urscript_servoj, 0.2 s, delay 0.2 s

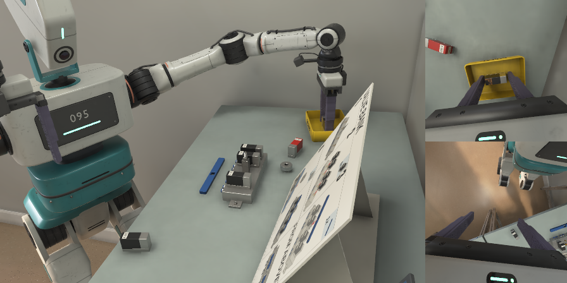R joints 154 40 -116 103 -40 100 -124, 340 -190 193, 0 0 -100, 0 100 0, 128. L joints 123 64 -121 52 101 -98 30, 463 611 25, 1 0 -100, -71 71 0, 68. Torso joints 199. Base. Camera 1043 -260 532, -70 53 -47, 64 76 -9
servoj([2.6965, 0.6937, -2.0197, 1.7916, -0.7045, 1.7444, -2.1652]) # right
rq_move(0) # right
servoj([2.1513, 1.1220, -2.1093, 0.9065, 1.7637, -1.7076, 0.5200]) # left
rq_move(119) # left
set_torso([0.199])
set_base([0.000, 0.000, 0.0000])

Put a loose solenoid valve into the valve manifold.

servoj([2.1725, 1.0970, -2.0932, 0.8640, 1.7568, -1.7518, 0.5028]) # left
set_base([0.000, 0.000, 0.0001])
